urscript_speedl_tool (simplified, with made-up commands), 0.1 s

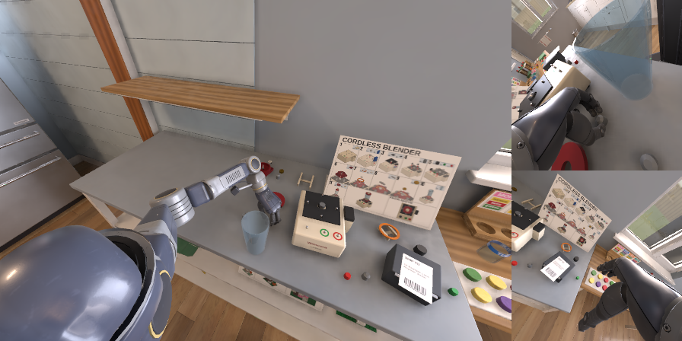R 506 314 58, 0 100 0, 48 0 88, 96, tips 15 -12 123, 21 106 124, 4 106 125, -13 107 122, -28 104 102. L 46 629 449, 0 100 0, -72 0 69, 22, tips 15 -31 123, 23 -67 125, 6 -68 124, -10 -40 64, -21 -39 58. Base. Head 28 39. Camera 655, 0 64 77, 100 0 0

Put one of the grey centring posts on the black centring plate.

right: speedl(in_tool([0.000, 0.000, 0.000, 0.00, 0.00, 0.00]), a=5)
right: rq_move(0)
right: set_thumb([0.000, 0.000, 0.000])
right: set_index([0.000, 0.000, 0.000])
right: set_middle([0.000, 0.000, 0.000])
right: set_ring([0.000, 0.000, 0.000])
right: set_little([0.000, 0.000, 0.000])
left: speedl(in_tool([-0.001, 0.003, 0.008, 0.00, 0.00, 0.00]), a=5)
left: rq_move(182)
left: set_thumb([0.003, 0.021, -0.009])
left: set_index([0.000, 0.000, 0.000])
left: set_middle([0.000, 0.000, 0.000])
left: set_ring([0.000, 0.000, 0.000])
left: set_little([0.000, 0.000, 0.000])
set_base([0.000, 0.000, 0.00])
set_head([0.00, 0.00])
